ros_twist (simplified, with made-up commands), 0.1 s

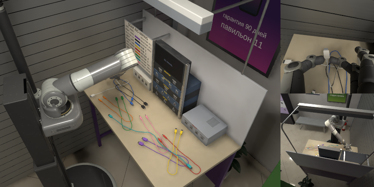R 454 478 131, -6 70 -71, 97 21 12, 12, tips 0 -20 158, 30 95 176, 0 16 161, -30 94 176. Camera 146 -994 1338, 25 68 -69, 94 -35 0

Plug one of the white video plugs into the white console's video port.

twist: {linear: {x: 0.078, y: -0.010, z: 0.012}, angular: {x: -0.02, y: -0.01, z: -0.74}}
gripper: {position: 0.000}
thumb: {thumb_x: 0.000, thumb_y: 0.000, thumb_z: 0.000}
index: {index_x: 0.000, index_y: 0.000, index_z: 0.000}
middle: {middle_x: 0.000, middle_y: 0.000, middle_z: 0.000}
ring: {ring_x: 0.000, ring_y: 0.000, ring_z: 0.000}
